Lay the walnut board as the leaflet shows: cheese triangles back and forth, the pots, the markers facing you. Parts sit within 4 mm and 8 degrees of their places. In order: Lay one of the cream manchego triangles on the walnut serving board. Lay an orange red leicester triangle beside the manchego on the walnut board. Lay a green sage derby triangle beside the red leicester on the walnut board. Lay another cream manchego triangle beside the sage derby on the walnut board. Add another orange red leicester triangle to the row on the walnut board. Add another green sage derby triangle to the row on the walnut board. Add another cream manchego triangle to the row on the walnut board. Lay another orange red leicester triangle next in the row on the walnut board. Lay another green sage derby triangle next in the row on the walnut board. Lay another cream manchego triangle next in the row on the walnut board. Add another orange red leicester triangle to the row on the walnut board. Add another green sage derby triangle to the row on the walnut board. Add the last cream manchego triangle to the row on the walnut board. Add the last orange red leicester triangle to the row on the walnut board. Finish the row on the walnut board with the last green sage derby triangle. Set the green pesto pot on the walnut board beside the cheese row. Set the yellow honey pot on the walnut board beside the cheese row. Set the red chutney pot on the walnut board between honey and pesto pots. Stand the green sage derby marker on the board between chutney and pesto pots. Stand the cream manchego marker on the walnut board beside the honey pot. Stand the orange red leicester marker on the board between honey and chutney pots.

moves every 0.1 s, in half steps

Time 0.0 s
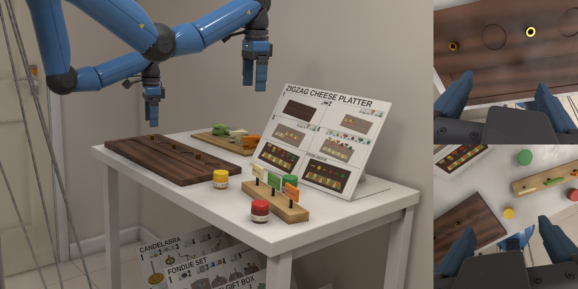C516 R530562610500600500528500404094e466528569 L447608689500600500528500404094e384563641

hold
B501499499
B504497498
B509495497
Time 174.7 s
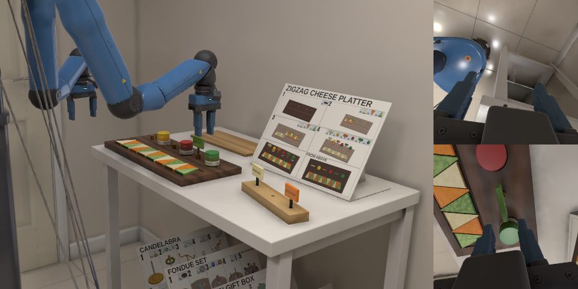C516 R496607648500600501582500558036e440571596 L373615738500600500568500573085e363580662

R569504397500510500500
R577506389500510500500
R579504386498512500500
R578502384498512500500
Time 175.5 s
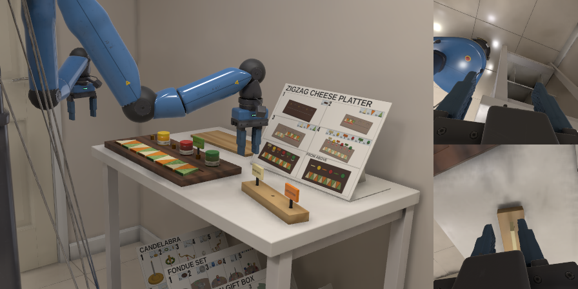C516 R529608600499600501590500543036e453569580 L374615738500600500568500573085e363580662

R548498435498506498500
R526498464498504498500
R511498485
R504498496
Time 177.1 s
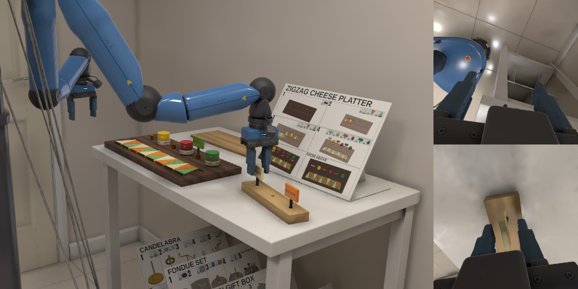C516 R534620593500600500591500541036e456568577 L374615738500600500568500573085e363580662

R498504500500502500470
hold
hold
hold
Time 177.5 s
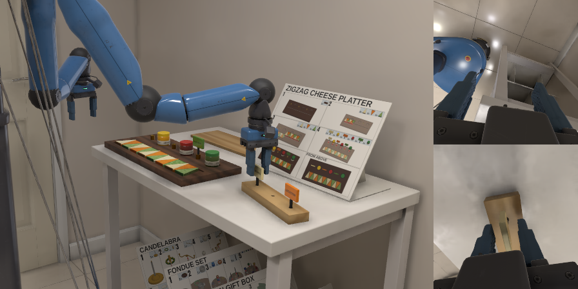C516 R534620593500600500592500540031e456568577 L374615738500600500568500573085e363580662

hold
hold
hold
hold
R500498500
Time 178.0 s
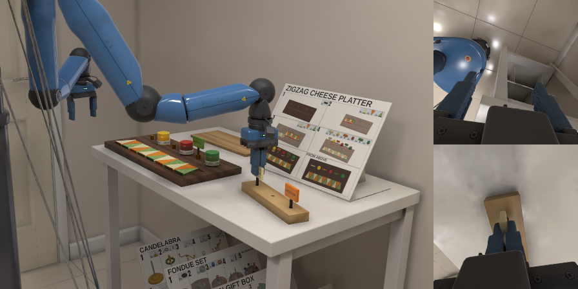C516 R534620593500600500592500540007e456568577 L374615738500600500568500573085e363580662

R500494500500500500497
R500484500
R500464502
R498442506
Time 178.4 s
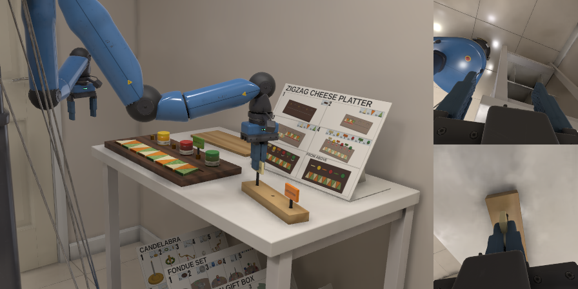C516 R534614593500600500592500540007e456568577 L374615738500600500568500573085e363580662

R495424514500498500500
R490422527
R481450547500498500500
R474484566
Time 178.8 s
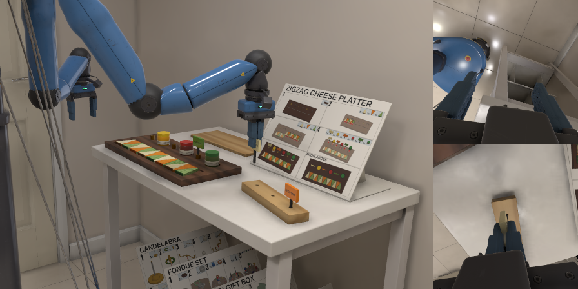C516 R531602601500600500591500542007e457567579 L374615738500600500568500573085e363580662

R464502585500496502500
R455504599500494500500
R445504608500494500500
R436502615502494500500
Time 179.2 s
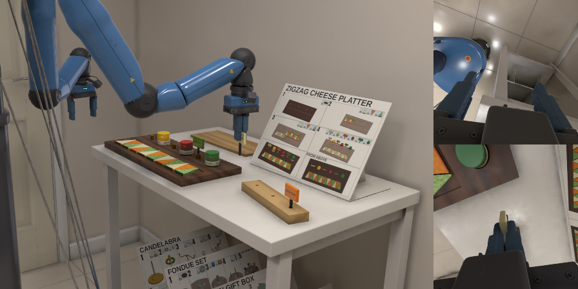C516 R520603623500600500589500545007e453568587 L374615738500600500568500573085e363580662

R430500615502494500500
R425500613500494502500
R423498611500494502500
R421494610502494500500
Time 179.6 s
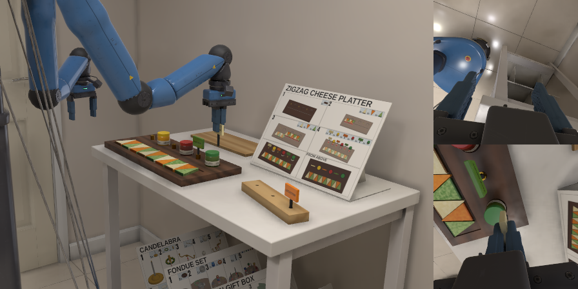C516 R503602648500600500587500549007e447568597 L374615738500600500568500573085e363580662

R417490606502496500500
R415486604500494500500
R413482604500494502500
R411480604502494502500
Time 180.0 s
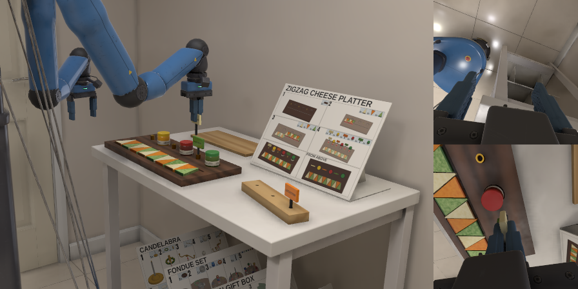C516 R484599672500600500585500553007e442565607 L374615738500600500568500573085e363580662

R411480602502494500500
R411482600502494500500
R411490600502494502500
R410500598500494502500
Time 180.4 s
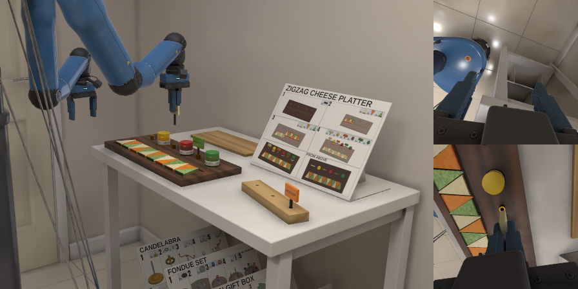C516 R464597694500600500582500557007e436559621 L374615738500600500568500573085e363580662

R416514592500496500500
R426524585502496500500
R439536572502496500500
R452542557502496500500
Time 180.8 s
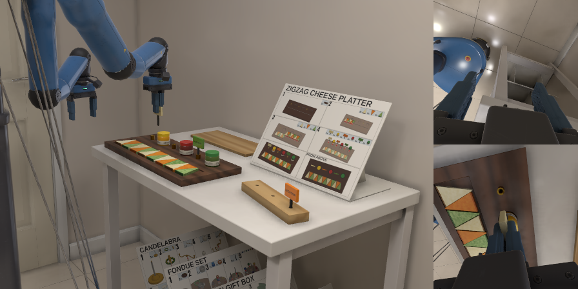C516 R449603712500600499581500559007e430549633 L373615738500600500568500573085e363580662

R467540538
R478534526502498502500
R489524515
R497510508
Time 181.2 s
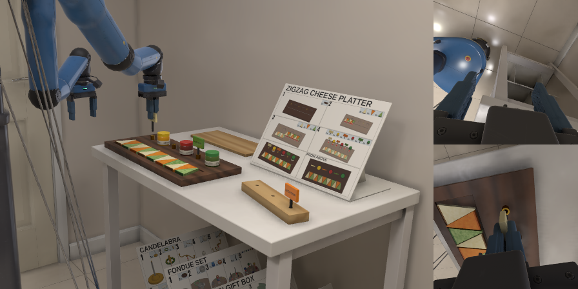C516 R444610717500600500580500560007e428543639 L374615738500600500568500573085e363580662

R500504502
hold
hold
hold
R500502500
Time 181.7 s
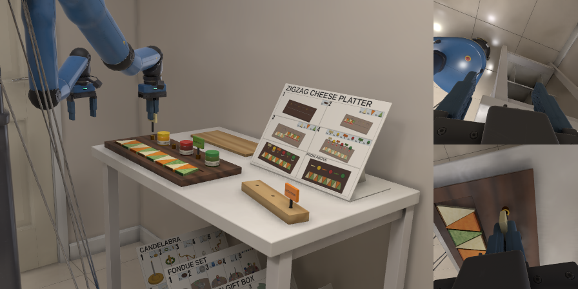C516 R444610717500600500580500560007e428543639 L374615738500600500568500573085e363580662

R500506500
R500508500500500498500
R500510500
R500510498
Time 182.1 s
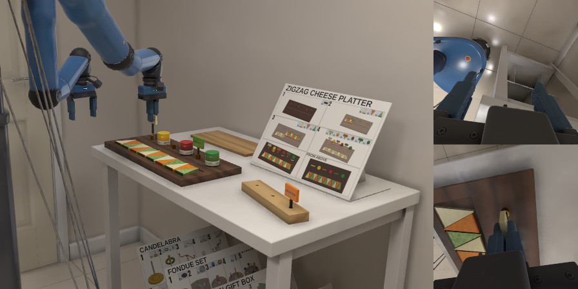C516 R444612717500600500580500560007e428543639 L374615738500600500568500573085e363580662

R500508498
R500510500
R500510500
R500510500
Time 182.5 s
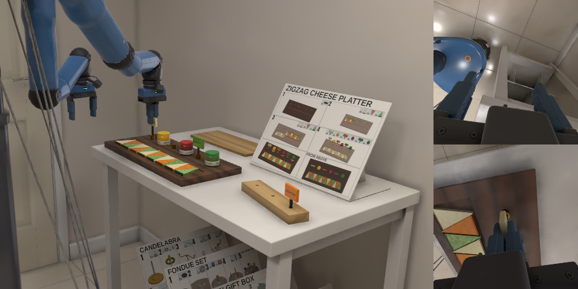C516 R444614717500600500580500560007e428542640 L373615738500600500568500573085e363580662

R502512500
R502510500
R502510500
R502508500
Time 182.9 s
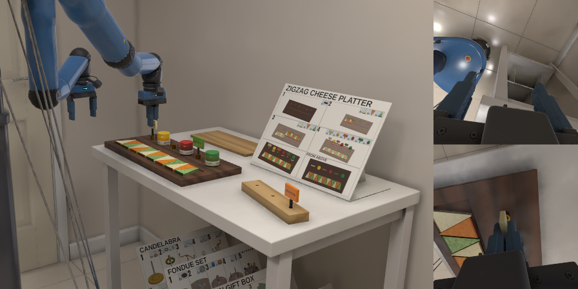C516 R444617717500600500580500560007e428541640 L373615738500600500568500573085e363580662

hold
hold
R500500500500500500529
hold
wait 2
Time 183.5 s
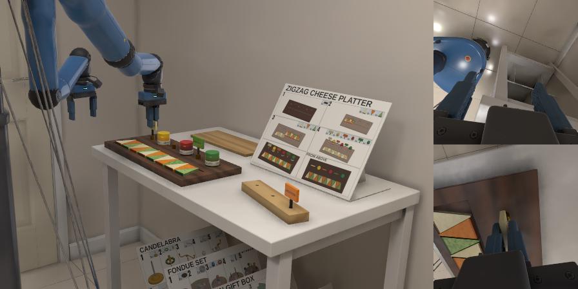C516 R444617717500600500580500560018e428541640 L374615738500600500568500573085e363580662

R500500498
hold
hold
R500494500
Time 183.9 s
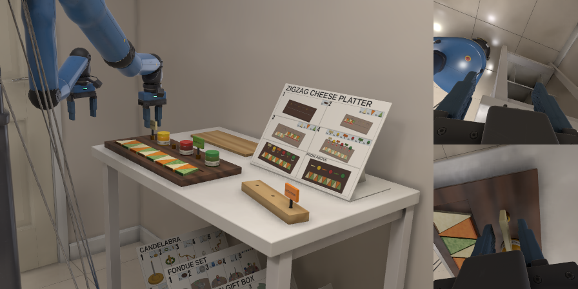C516 R444617717500600500580500560036e428541640 L374615738500600500568500573085e363580662

R500486500
R500472500
R502462496
R505464492
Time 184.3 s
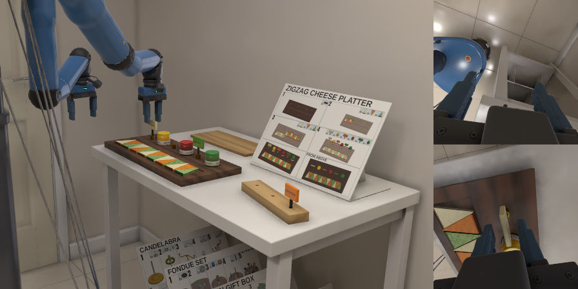C516 R444612717500600500580500560036e428544639 L374615738500600500568500573085e363580662

R509476485
R514490475
R522496464
R531500452500502500500
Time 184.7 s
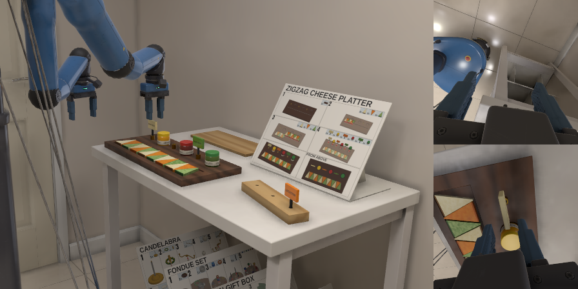C516 R448608711500600500580500560036e429549633 L373615738500600500568500573085e363580662

R540500441500504500500
R547500427
R554500414498502500500
R562502404498504500500
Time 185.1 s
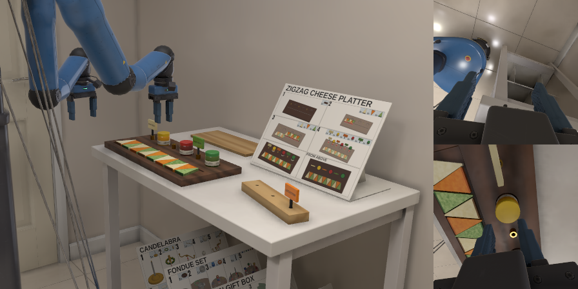C516 R458608696500600500581500558036e432560621 L374615738500600500568500573085e363580662

R567502399500504500500
R571502393500504500500
R571500391498504500500
R573500389498504500500
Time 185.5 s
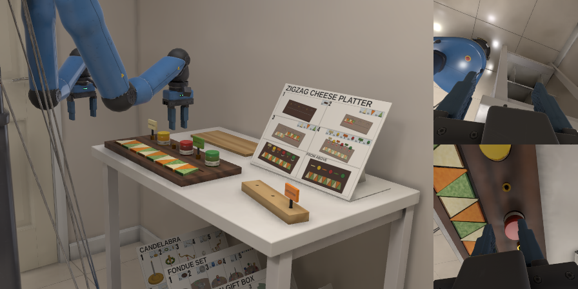C516 R473608673500600501583500556036e434569605 L374615738500600500568500573085e363580662

R573500391498506498500
R573500391
R573502389498504500500
R573502389498504500500
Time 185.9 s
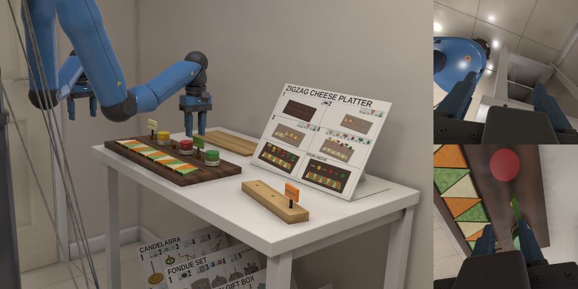C516 R489608648500600501585500553036e436573592 L374615738500600500568500573085e363580662

R573502391500504500500
R573502391500506500500
R573502389
R573500389498504498500
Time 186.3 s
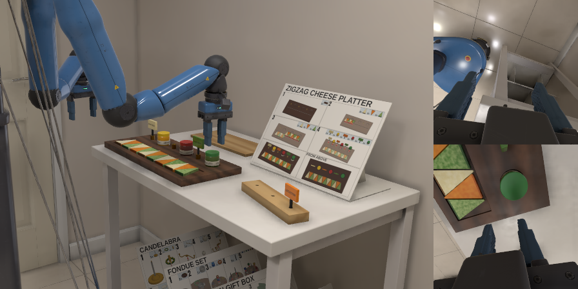C516 R505609624499600501587500550036e440574584 L374615738500600500568500573085e363580662

R575498389498504498500
R575498391498504498500
R575498389498504500500
R575500389498506500500
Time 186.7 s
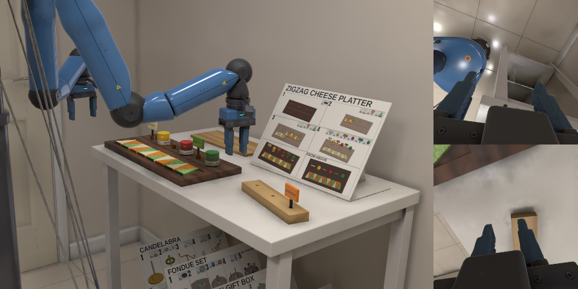C516 R520608600499600501588500547036e447572578 L373615738500600500568500573085e363580662

R575500389
R573500391498504498500
R571498395498504498500
R566498403500504498500
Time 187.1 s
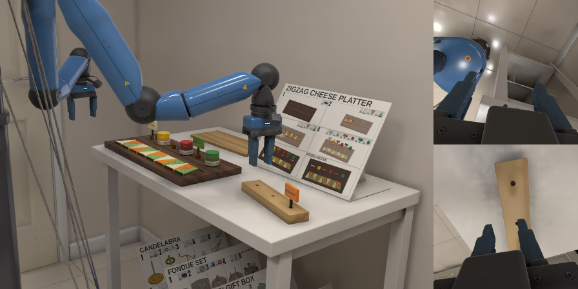C516 R536608576500600500590500544036e458567571 L374615738500600500568500573085e363580662

R560498412500504498500
R553498422
R546498433498502500500
R537500447498504500500
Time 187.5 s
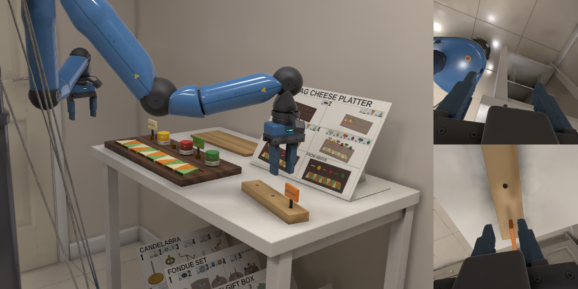C516 R547608558499600500591500542036e469561564 L374615738500600500568500573085e363580662

R527498460
R518498473
R511498483500500498500
R505498492
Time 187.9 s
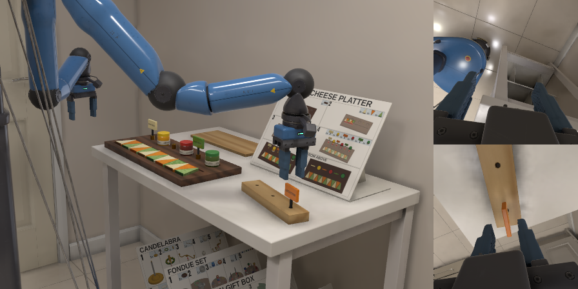C516 R552608552500600500591500541036e473557561 L374615738500600500568500573085e363580662

R502498496
hold
R500500500
hold
hold
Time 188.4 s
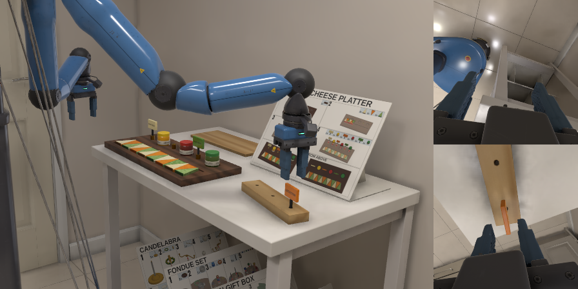C516 R552608551500600500591500541036e473557561 L374615738500600500568500573085e363580662

R500508500
R500518502
R500526502
R500532500500502500500
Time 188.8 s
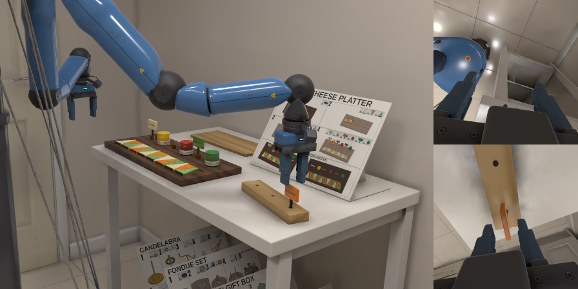C516 R552613552500600500591500541036e473557561 L374615738500600500568500573085e363580662

R498534500
R498532500
R500524500
R500516500
